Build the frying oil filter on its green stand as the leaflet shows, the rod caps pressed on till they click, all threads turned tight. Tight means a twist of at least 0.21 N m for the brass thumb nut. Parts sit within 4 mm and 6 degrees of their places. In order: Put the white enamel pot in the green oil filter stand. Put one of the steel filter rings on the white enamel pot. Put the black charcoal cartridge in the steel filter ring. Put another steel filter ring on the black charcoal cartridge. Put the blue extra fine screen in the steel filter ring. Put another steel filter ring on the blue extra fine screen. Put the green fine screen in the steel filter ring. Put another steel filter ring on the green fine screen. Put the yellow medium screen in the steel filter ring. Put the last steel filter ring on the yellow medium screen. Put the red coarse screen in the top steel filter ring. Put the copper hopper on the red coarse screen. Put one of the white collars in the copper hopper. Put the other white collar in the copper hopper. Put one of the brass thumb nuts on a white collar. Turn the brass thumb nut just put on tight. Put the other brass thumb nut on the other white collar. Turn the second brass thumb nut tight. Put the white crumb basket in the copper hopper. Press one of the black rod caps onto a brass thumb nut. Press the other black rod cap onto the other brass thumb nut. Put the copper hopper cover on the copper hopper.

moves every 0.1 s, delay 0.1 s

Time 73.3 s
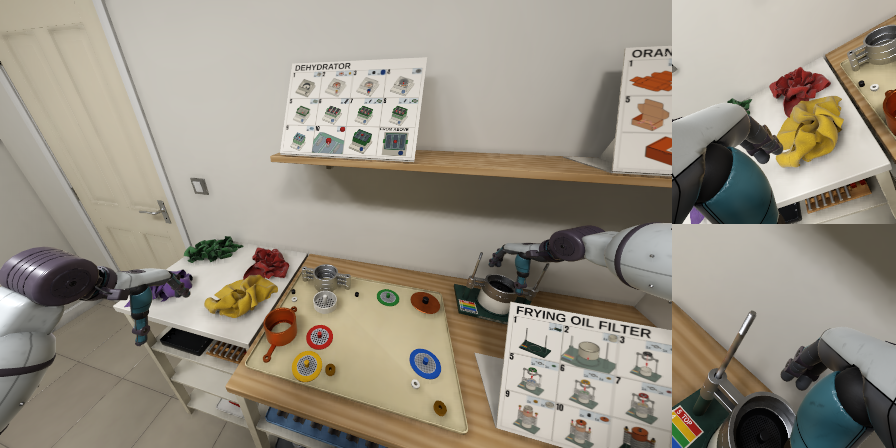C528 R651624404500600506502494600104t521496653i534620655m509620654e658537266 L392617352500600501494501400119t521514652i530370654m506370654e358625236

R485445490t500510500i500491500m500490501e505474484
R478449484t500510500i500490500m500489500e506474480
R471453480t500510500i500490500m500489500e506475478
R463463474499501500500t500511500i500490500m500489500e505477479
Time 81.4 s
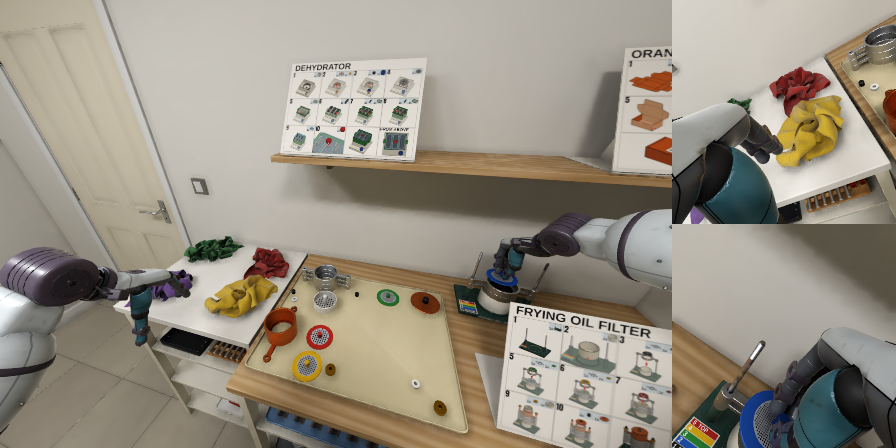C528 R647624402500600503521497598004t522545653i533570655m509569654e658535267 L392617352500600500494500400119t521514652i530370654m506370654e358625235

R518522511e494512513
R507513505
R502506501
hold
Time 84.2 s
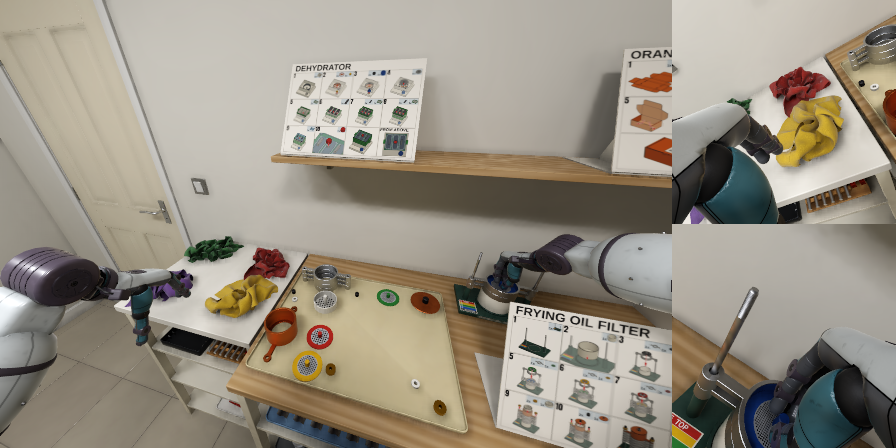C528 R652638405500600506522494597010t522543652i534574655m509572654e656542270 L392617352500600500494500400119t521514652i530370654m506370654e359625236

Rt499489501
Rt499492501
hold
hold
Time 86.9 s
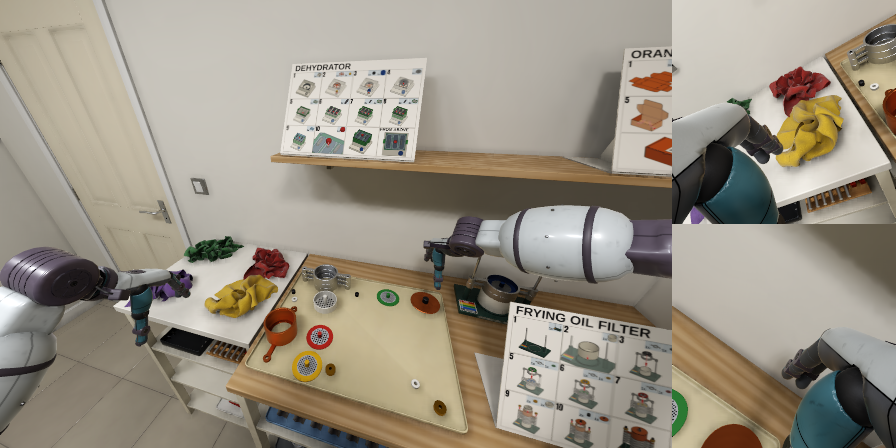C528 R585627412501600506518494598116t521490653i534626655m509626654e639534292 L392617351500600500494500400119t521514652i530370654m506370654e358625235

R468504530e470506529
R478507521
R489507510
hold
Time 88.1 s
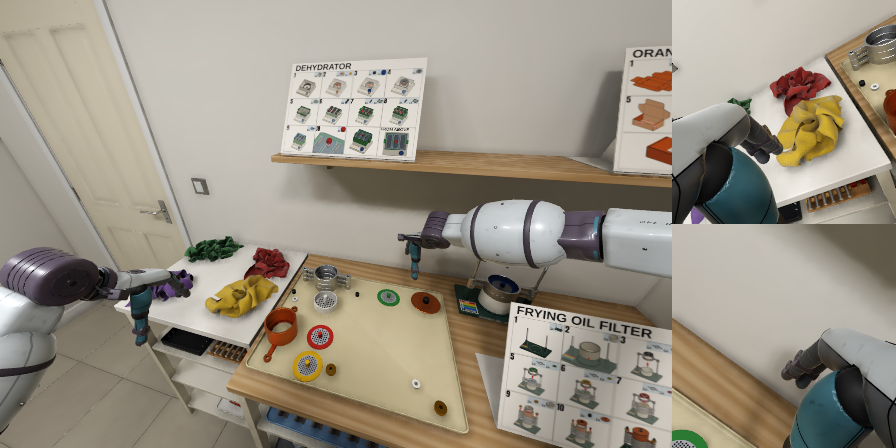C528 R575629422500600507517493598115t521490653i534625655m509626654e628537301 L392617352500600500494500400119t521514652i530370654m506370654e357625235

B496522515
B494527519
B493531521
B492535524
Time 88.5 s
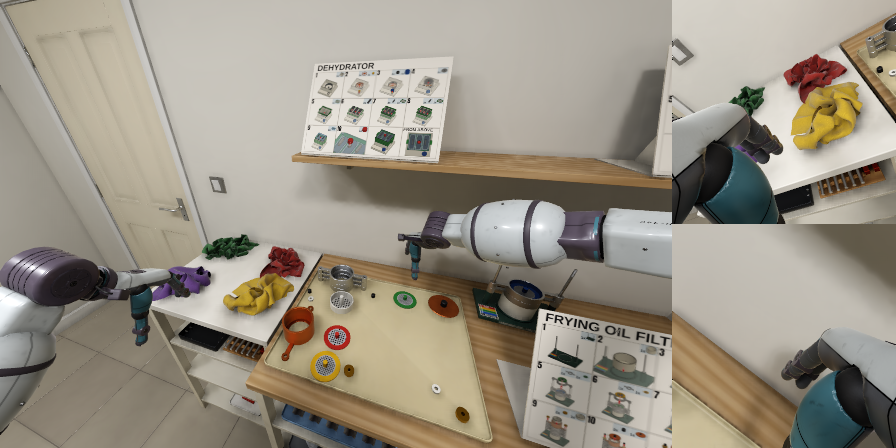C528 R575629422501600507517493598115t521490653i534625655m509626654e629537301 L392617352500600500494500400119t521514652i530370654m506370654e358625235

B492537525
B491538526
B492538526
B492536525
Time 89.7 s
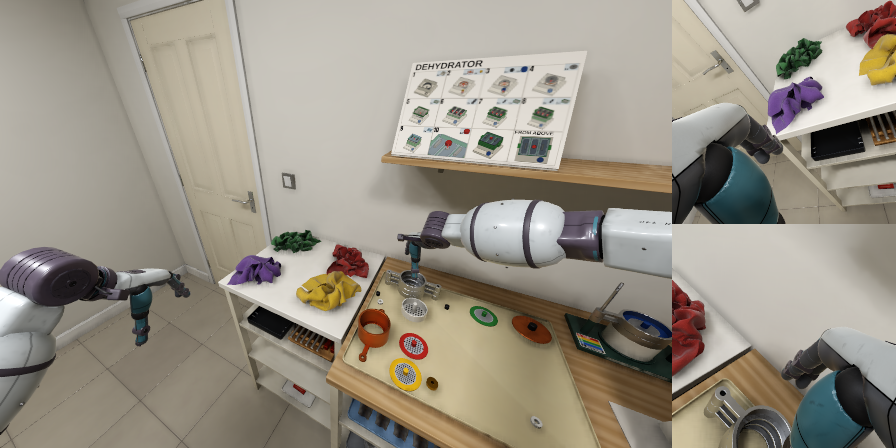C528 R575629422501600507517493598115t521490653i534625655m509626654e630537301 L392617352501600501494501400119t521514652i530370654m506370654e359625235

hold
hold
hold
hold
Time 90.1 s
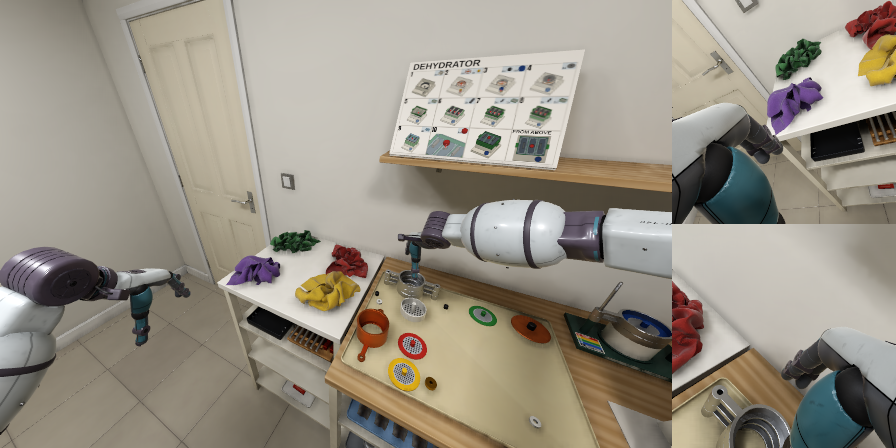C528 R575629422501600507517493598115t521490653i534625655m509626654e629537301 L392617352500600500494500400119t521514652i530370654m506370654e358625235

hold
hold
R505505503
R509510505500501500500
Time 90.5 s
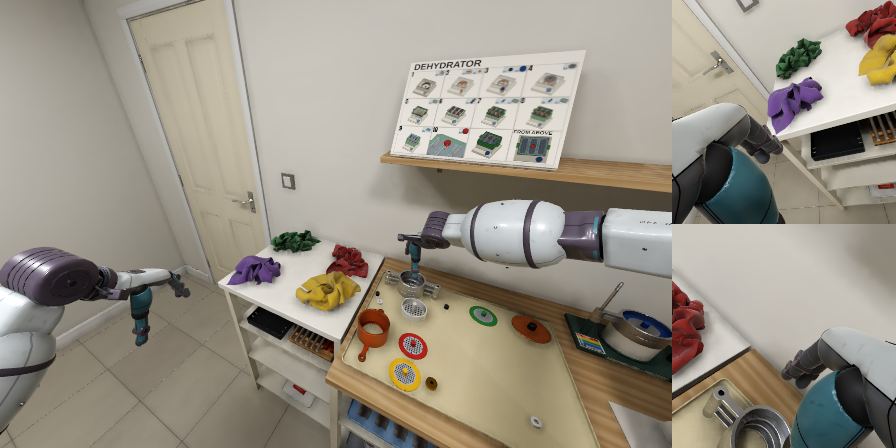C528 R575629422501600507517493598115t521490653i534625655m509626654e629537301 L392617352500600500494500400119t521514652i530370654m506370654e358625235

R511514507
R510512506
R506507504
R502502501
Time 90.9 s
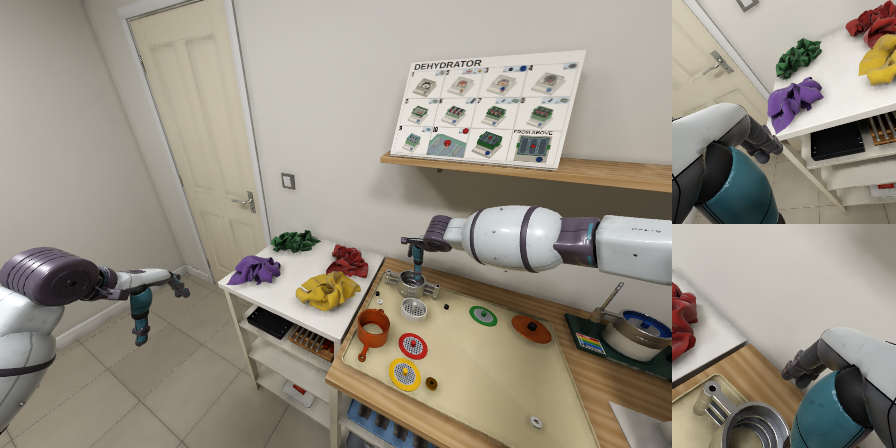C528 R579634424501600506518494598115t521490653i534625655m509626654e629540301 L392617352500600500494500400119t521514652i530370654m506370654e358625235

R500500500
hold
hold
R500510500
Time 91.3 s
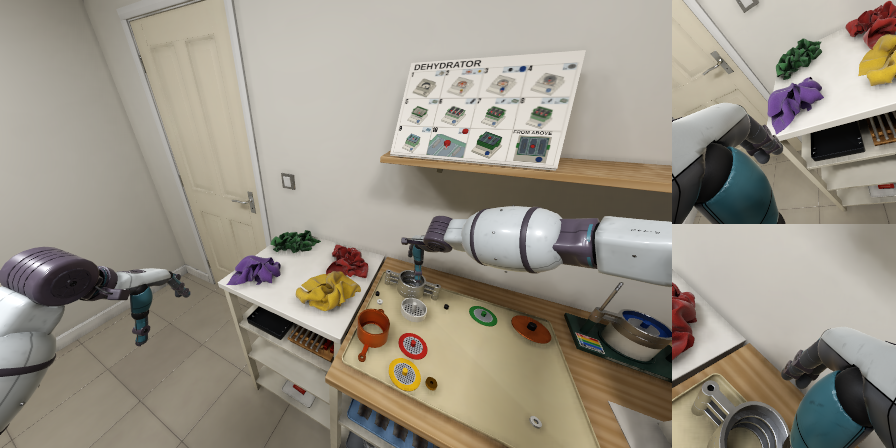C528 R579634424501600507518493598115t521490653i534625655m509626654e629540302 L392617352500600500494500400119t521514652i530370654m506370654e358625236

R500521500e496509504
R500531500
R500530501
R500525501
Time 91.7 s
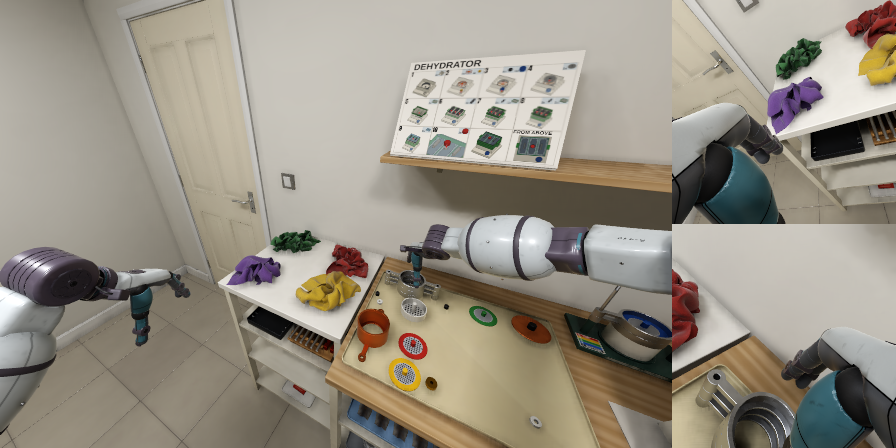C528 R579643425501600507518493598115t521490653i534625655m509626654e628544303 L392617352500600500494500400119t521514652i530370654m506370654e358625235

R500519500
R500513500
R500513499e497505502
R500508500
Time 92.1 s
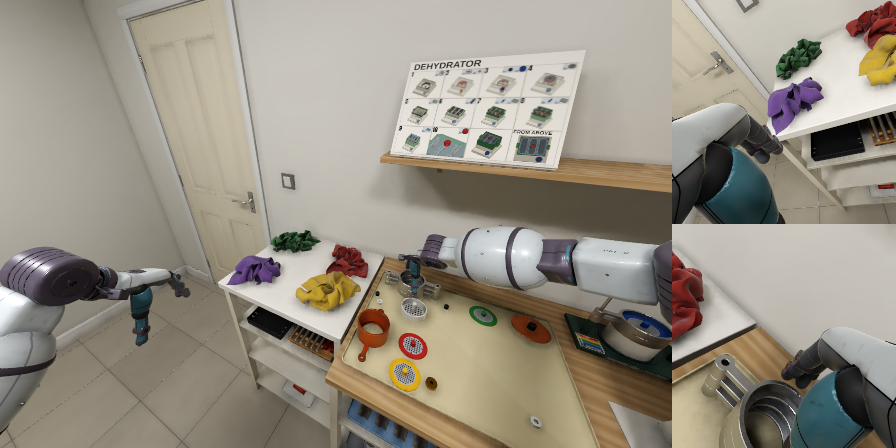C528 R579650425501600507517493598115t521490653i534625655m509626654e626550304 L392617352500600500494500400119t521514652i530370654m506370654e358625236

hold
hold
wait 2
Rt500503500i500499499m500496500
Rt500505500i500498499m500495500
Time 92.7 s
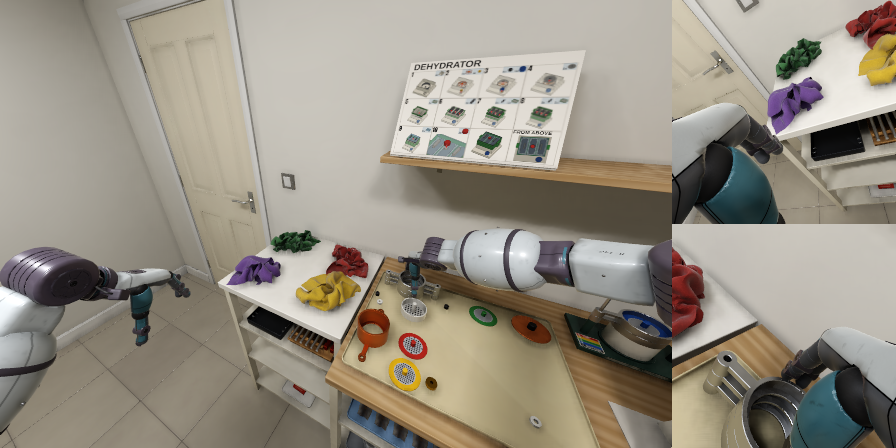C528 R579652425501600507518493598113t521491653i534624656m509625654e626550304 L392617352500600500494500400119t521514652i530370654m506370654e358625236

Rt500505500i500499499m500495500
Rt500504500i500506498m500495500
Rt500505500m500495500
Rt500505500m500495500
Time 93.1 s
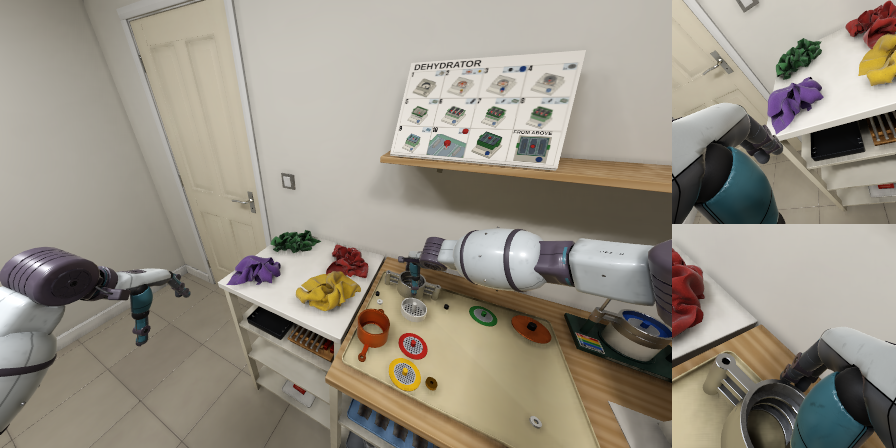C528 R579652425501600507518493598102t522497653i533621656m509619654e626550304 L392617352500600500494500400119t521514652i530370654m506370654e358625236

Rt499500500m500499500
Rt500509501i500501500m500495500
Rt500520502i500495501m500490500
Rt501528501i500491502m499486500
Rt500525501
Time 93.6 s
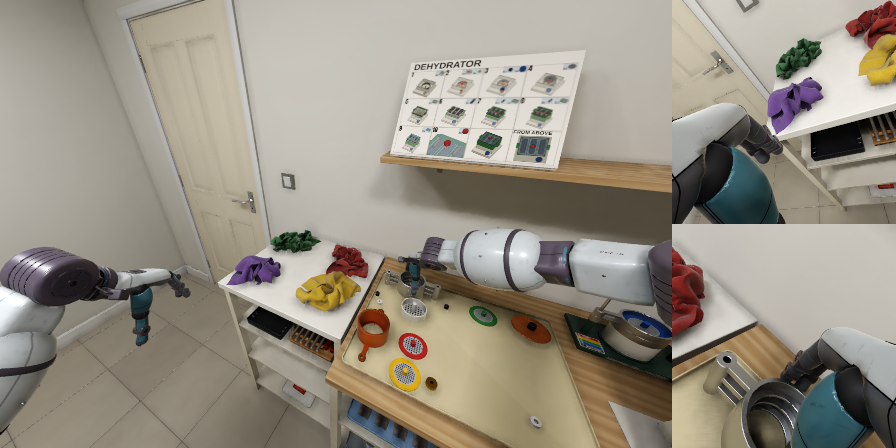C528 R579652425501600507518493598097t522502654i533620656m509618654e626550304 L392617352500600500494500400119t521514652i530370654m506370654e358625236

Rt500524500i500493501m500483499
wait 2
Rt500524500
R501498500
R503489499
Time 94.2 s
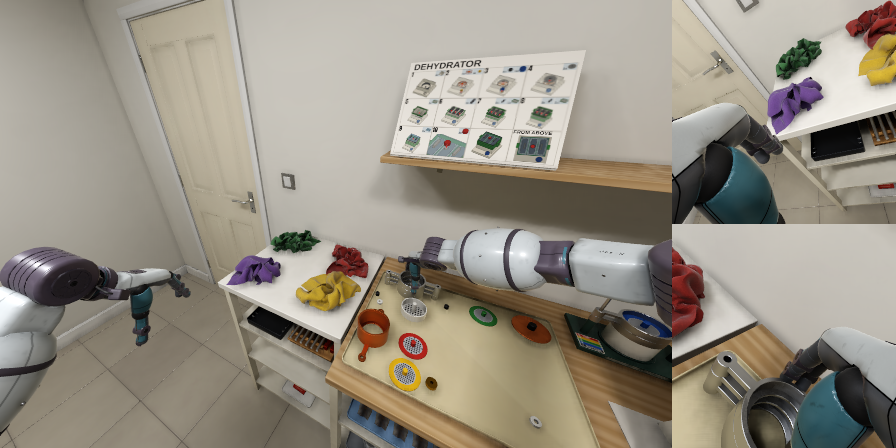C528 R579652425501600507518493598096t522502654i533619656m509618654e626550304 L392617352500600500494500400119t521514652i530370654m506370654e358625236

R508477497
R520467490
R533464483e527475476
R543467478500501500500e531475470
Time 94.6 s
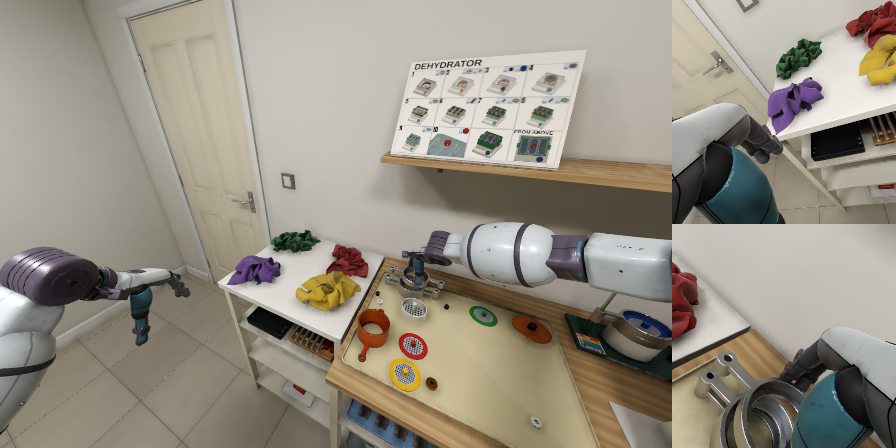C528 R583644423501600507517493598096t522502654i534619656m509618654e630546301 L392617352500600501494501400119t521514652i530370654m506370654e359625235

R547469477e531478467
R549474476e531483464
R549475476500500500500e530486463
R550477476500501500500e528488463
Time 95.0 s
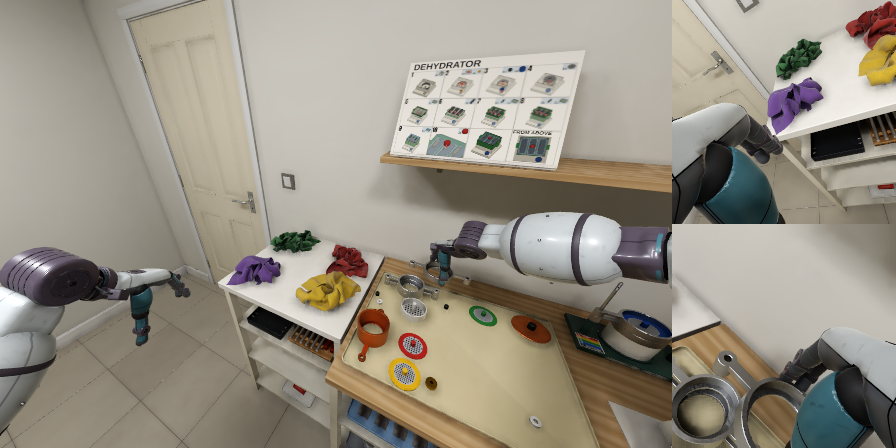C528 R603631413501600508518492598096t522502654i533619656m509618654e646536284 L392617352500600501494501400119t521514652i530370654m506370654e358625236

R550477475e526489462
R551477475e524490462
R550479475e523492461
R551480475500501500500e521494462
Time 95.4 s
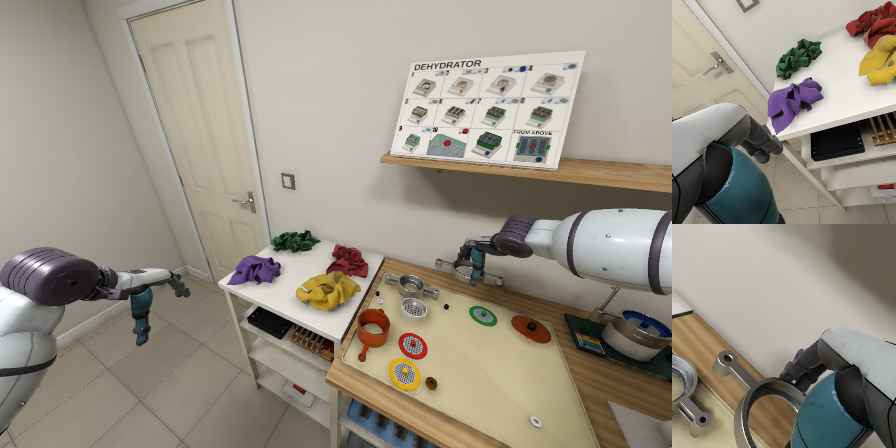C528 R621623405501600508519492598096t522502654i533619656m509618654e654533273 L392617352500600501494501400119t521514652i530370654m506370654e359625236

R551480475e519495462
R551478476e517495462
R551481475e515498464
R551483474500501500500e514501465
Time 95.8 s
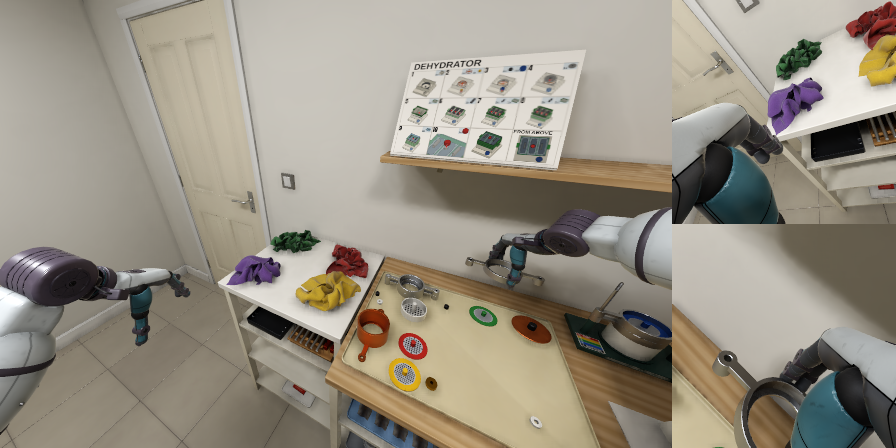C528 R641614395501600509520491598096t522502654i533619656m509618654e662530257 L392617352500600501494501400119t521514652i530370654m506370654e358625235

R552481475e512500466
R552483475e511503466
R552484475t498524499e510505469
R552485474500501500500e509506470
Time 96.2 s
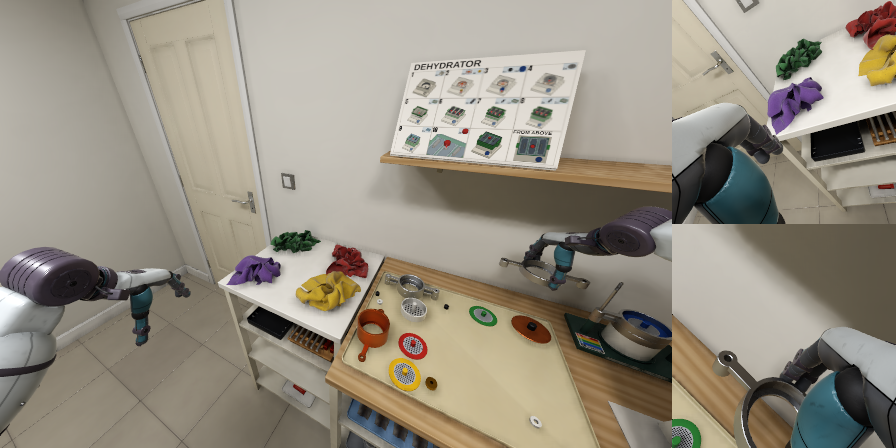C528 R665607383501600509520491597096t522502654i533619656m509618654e668532240 L392617352500600501494501400119t521514652i530370654m506370654e358625235

R552485474e507504472
R552486474e505503474
R553488474
R553492474500501499500
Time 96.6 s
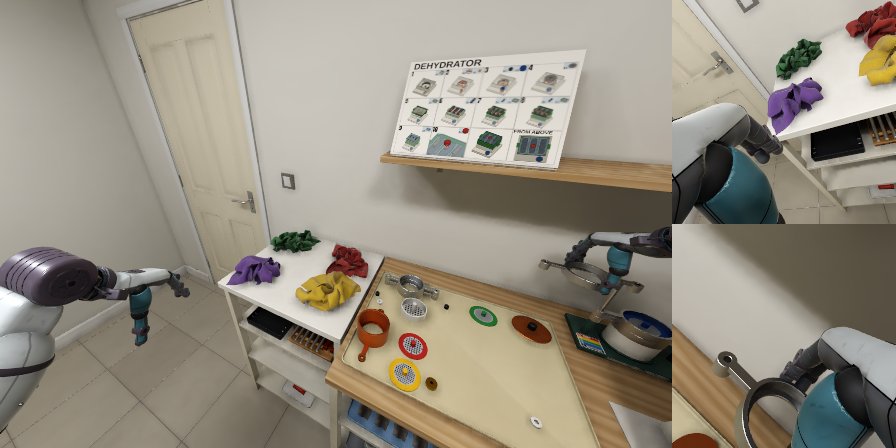C528 R683602374501600510521490597096t521502654i534619656m509618654e670533231 L392617352500600501494501400119t521514652i530370654m506370654e358625235

R553495474t501524500i499494501
R554496474
R554498474e502505489
R550500477500501500500e501503494
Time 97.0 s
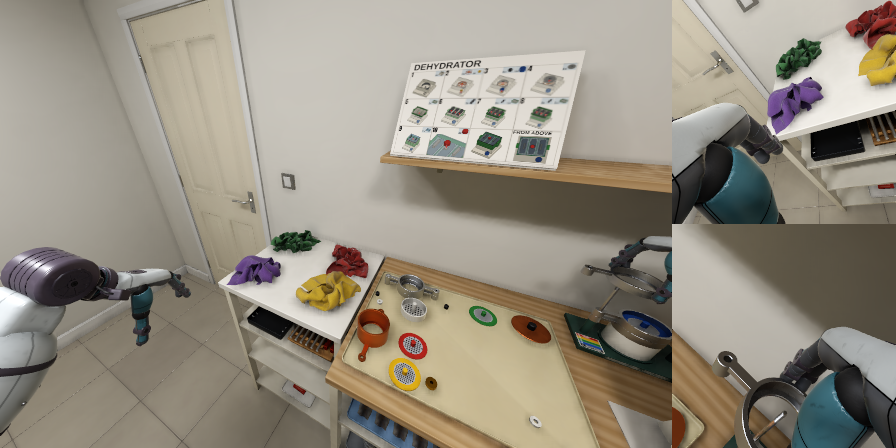C528 R705599364502600510522490597096t521502654i533619656m509618654e672537224 L392617352500600501494501400119t521514652i530370654m506370654e359625236

R545500482e500503498
R537504493e499503510
R529509505
R520511517
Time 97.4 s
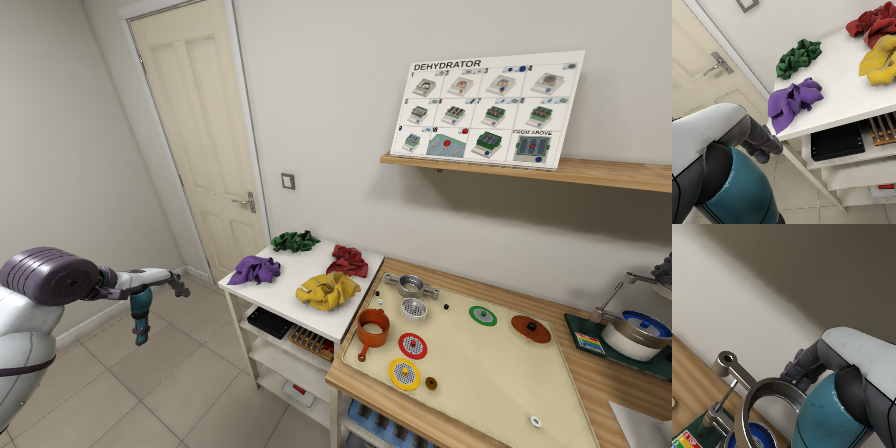C528 R725600357501599510522490597096t521502654i533619656m509618654e672539227 L392617352500600501494501400119t521514652i530370654m506370654e358625236

R513510520
R506507514
hold
hold
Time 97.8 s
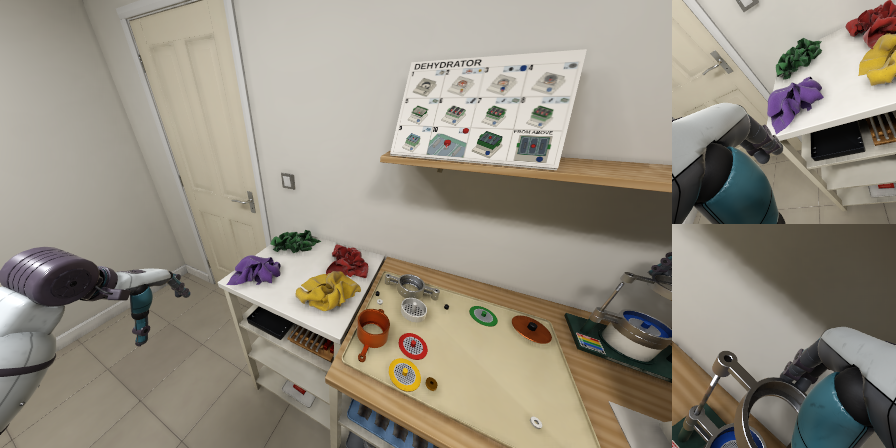C528 R729604363501600509522491597096t521502654i533619656m509618654e670540234 L392617351500600500494500400119t521514652i530370654m506370654e358625235

hold
hold
hold
hold
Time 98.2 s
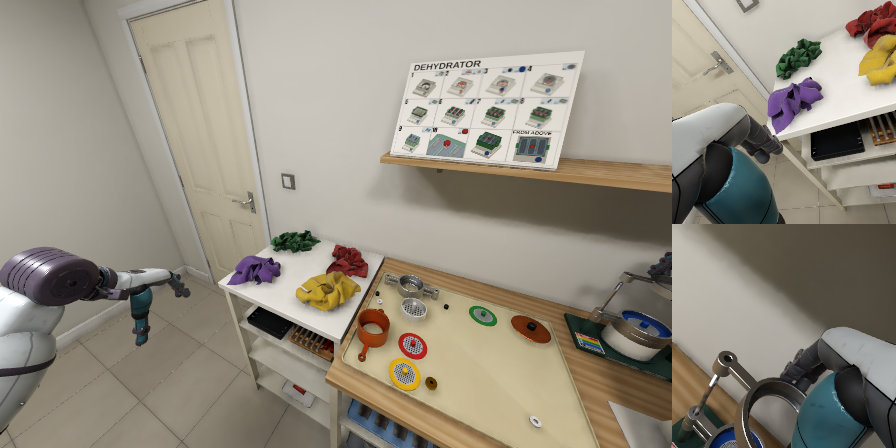C528 R730604363502600510523490597096t521502654i533619656m509618654e670540235 L392617352500600501494501400119t521514652i530370654m506370654e358625236

hold
R499501499500500499500
R498503499500500498500
R499503499500500498500
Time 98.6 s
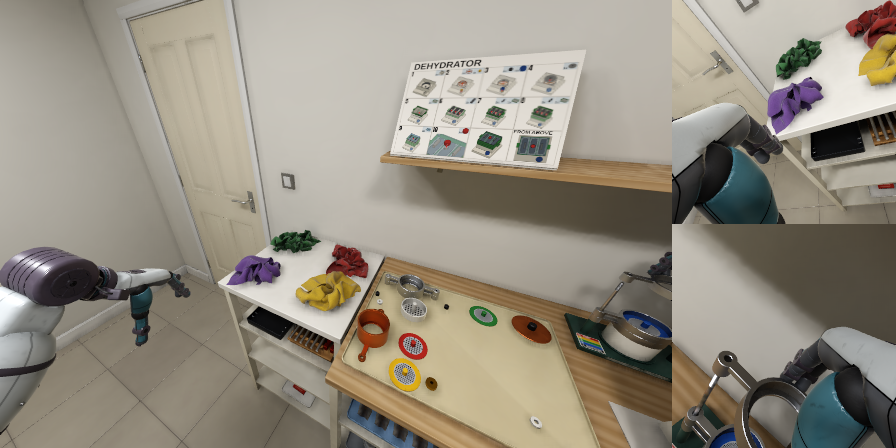C528 R729604363502600510523490597096t521502654i533619656m509618654e670540234 L392617352500600500494500400119t521514652i530370654m506370654e358625235

R499501500
hold
hold
hold
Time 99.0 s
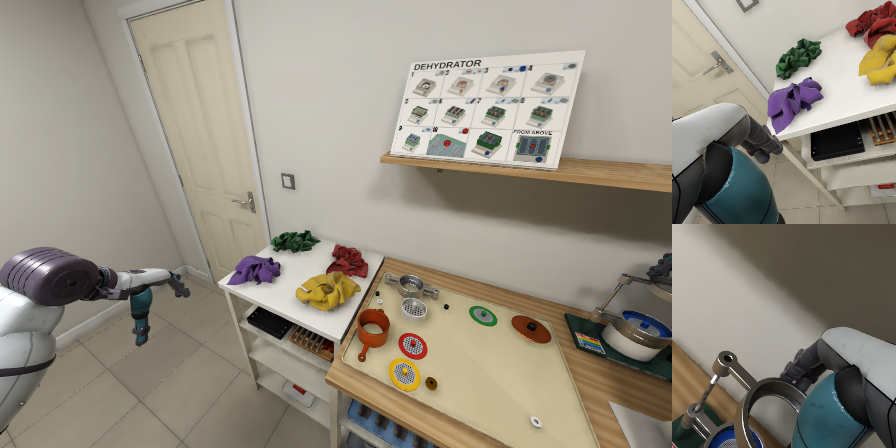C528 R729605363504599510522490597096t521502654i533619656m509618654e671540233 L392617352500600500494500400119t521514652i530370654m506370654e358625235

R500502500
R500505500499500501500
R500507501
R500506501
R500504500499500500500
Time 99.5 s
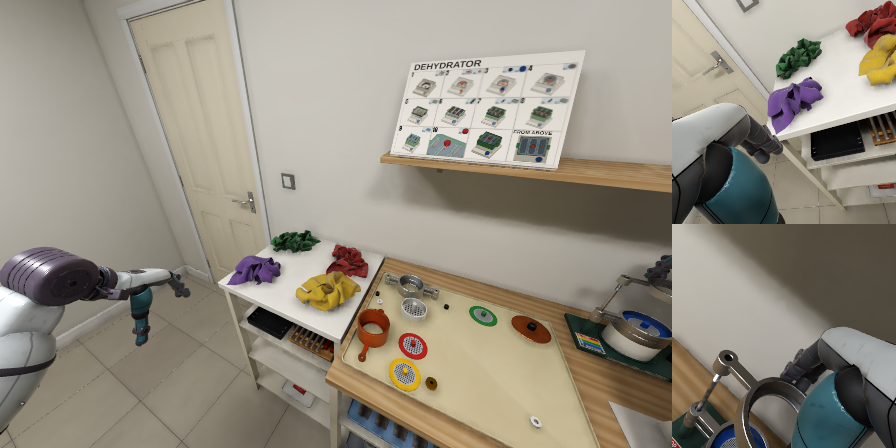C528 R729607363503600509523491597096t521502654i533619656m509618654e670541234 L392617352500600500494500400119t521514652i530370654m506370654e358625235

hold
hold
hold
hold
R500505500
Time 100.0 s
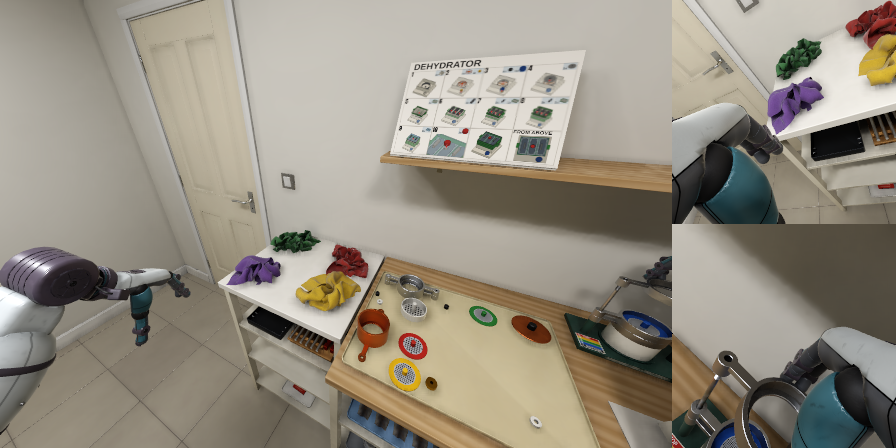C528 R729608363503600508522492597096t521502654i533619656m509618654e670541235 L392617352500600500494500400119t521514652i530370654m506370654e358625235

R501512500499500501500
R501522500e499505507
R500528500e500507508
R499532500e500511505
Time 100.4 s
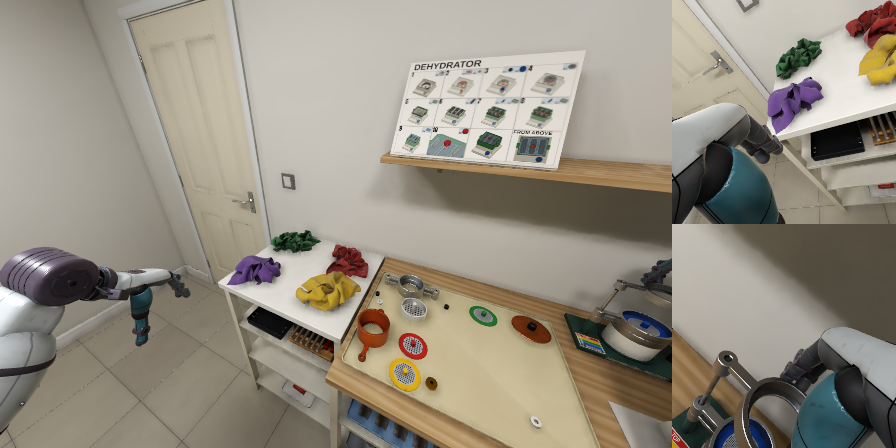C528 R729614363502600507523493597096t521502654i533619656m509618654e670543237 L392617352500600500494500400119t521514652i530370654m506370654e358625235

R500533500e499513505
R500535499e499513506
R500533500
R499525500
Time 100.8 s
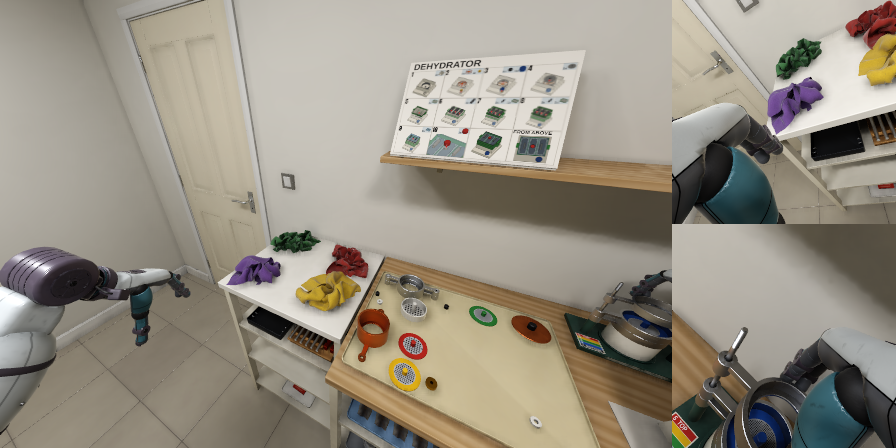C528 R729625363502600507522493597096t522502654i533619656m509618654e670547239 L392617352500600500494500400119t521514652i530370654m506370654e358625236

R499517500
R500507499
R500503499
hold
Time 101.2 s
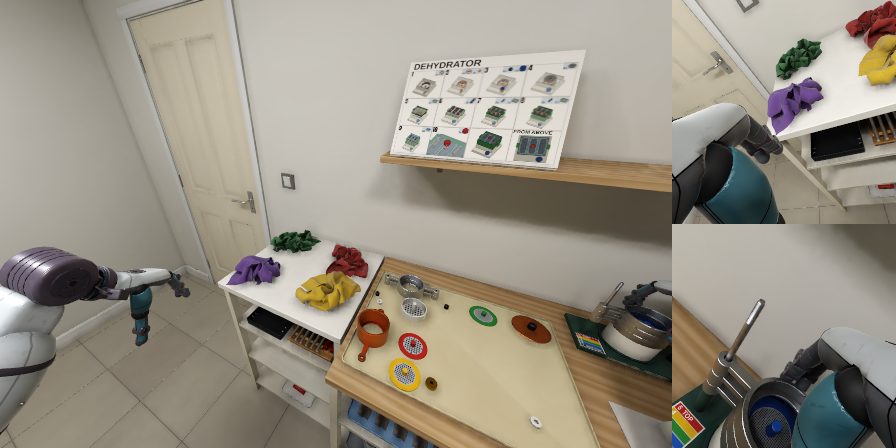C528 R729633363502600507523493597096t521502654i533619656m509618654e669550240 L392617352500600500494500400119t521514652i530370654m506370654e358625235

hold
R500500500
Rt500518501i499495501m500487500
Rt500506500i500498500m500496500
Rt500499500i500501500m500501500
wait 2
Rt500499500i500501500m500501500
Rt500497500i500502499m500503500
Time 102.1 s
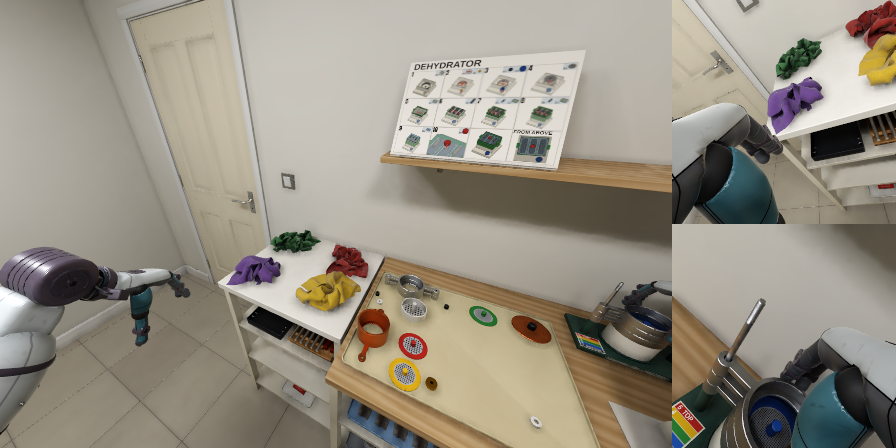C528 R729633363502600507523493597100t521500653i533621656m509620654e669550240 L392617352500600500494500400119t521514652i530370654m506370654e358625235

Rt500492500i500504499m500506500
Rt500492500i500506498
Ri500505499
Rt500498500i500503499
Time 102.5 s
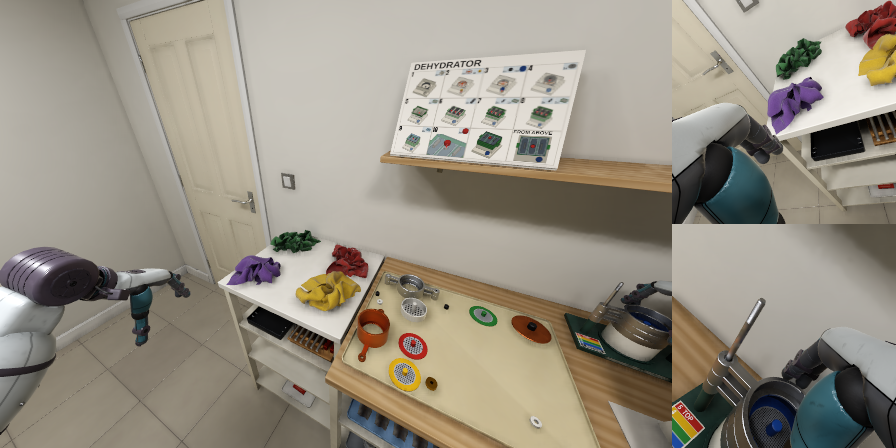C528 R729633363502600507523493597114t521491653i533626655m509626654e669550240 L392617352500600500494500400119t521514652i530370654m506370654e358625235

Rm500499500
hold
Ri500499500
hold
Ri500498500
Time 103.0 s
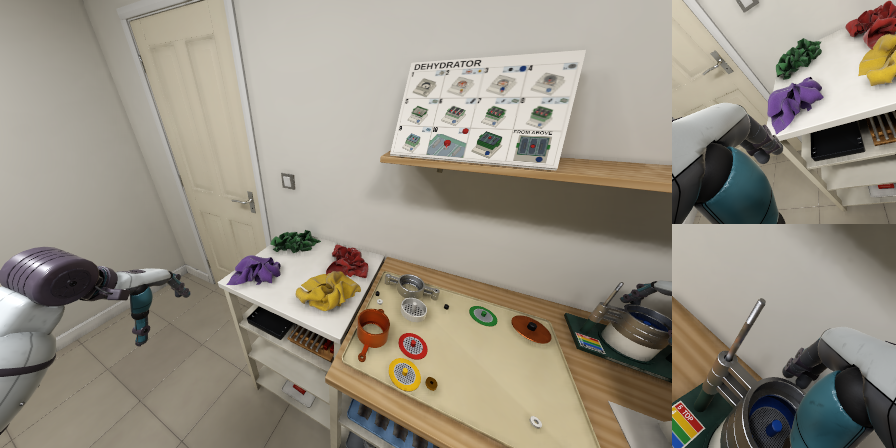C528 R729633363502600507523493597116t521490653i533628654m509625654e669550240 L392617352500600500494500400119t521514652i530370654m506370654e358625235

R500493500
R500482500i500499500
R491473503t500504500i500496500m500496500
R475472508t500507500i500492500m500493500e502479491
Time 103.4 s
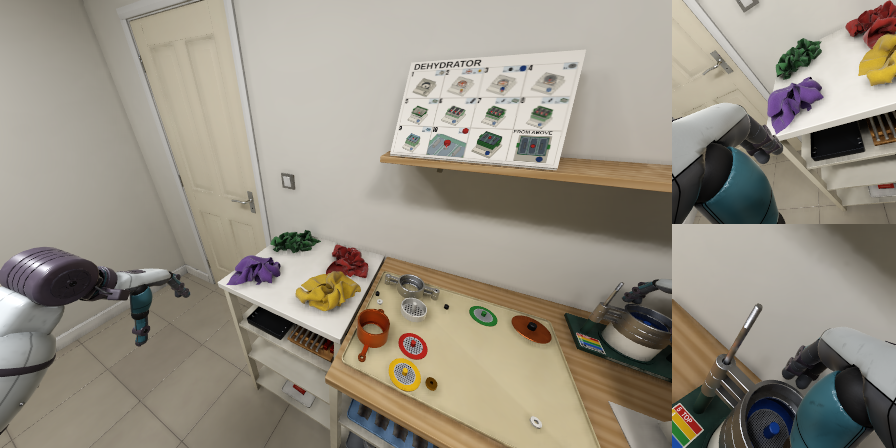C528 R729630363502600507523493597115t521490653i533626654m509625654e669549239 L392617352500600500494500400119t521514652i530370654m506370654e358625235

R459479514499501500500t500509500i500490500m500490500
R449488518499502500500t500510500i500490500m500490500
R445499519499502500500t500510500i500490500m500489500
R445505519t500511500i500490500m500489500e499495502
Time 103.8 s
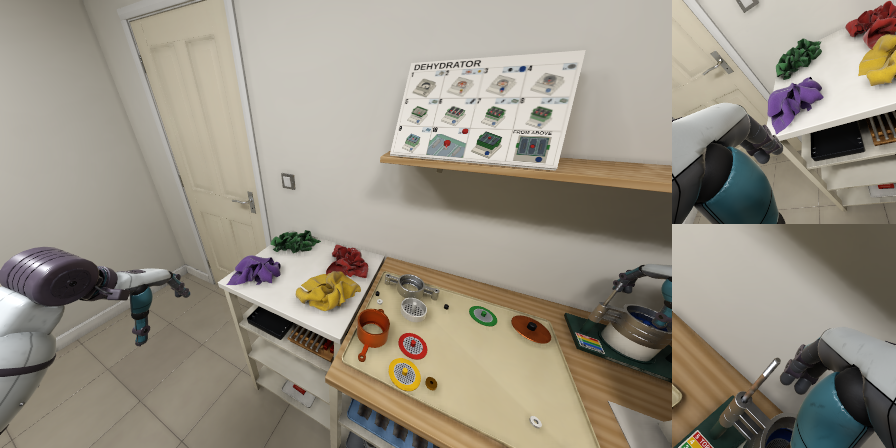C528 R716622368503600506524493597094t521501653i533615654m509615654e670542237 L392617352500600500494501400119t521514652i530370654m506370654e358625236

R446509519500502501500t500511500i501490500m500489500
R446512519499502501500t500511500i501490500m500490500
R446514519499502501500t500510500i500489500m500490500e497504514
R446515519499502501500t500509500i500489500m500489500
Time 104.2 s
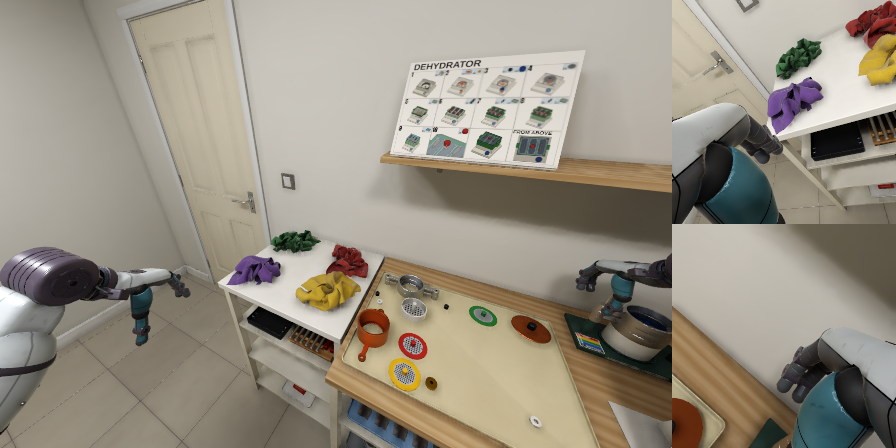C528 R693625375503600506527494596067t521514653i534602654m509601654e669540239 L392617352500600500494500400119t521514652i530370654m506370654e358625236

R447517518500503501500t500509500i500489500m500489500
R447516518500502501500t500509500i500489500m500489500
R447518518499502501500t500509500i500496500m500495500e491500525
R447519518499503501500t500504500i500496500m500495500e489500530
